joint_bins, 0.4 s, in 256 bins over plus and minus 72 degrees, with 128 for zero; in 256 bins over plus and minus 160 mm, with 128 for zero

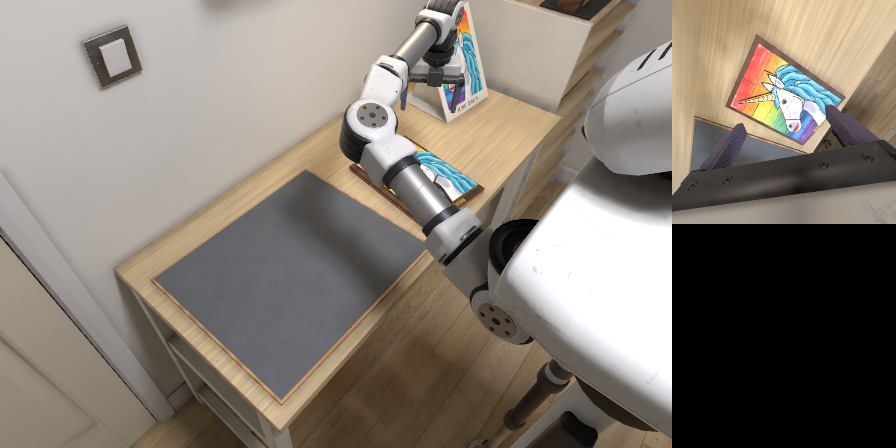R joints 3 106 83 76 75 100 -29, 666 -398 212, 0 0 -100, -80 -60 0, 110. Torso joints 529. Base. Camera 188 458 842, 45 -49 -74, -74 -67 0

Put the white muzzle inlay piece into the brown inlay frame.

129 128 128 127 128 128 128 254 128 128 128 128
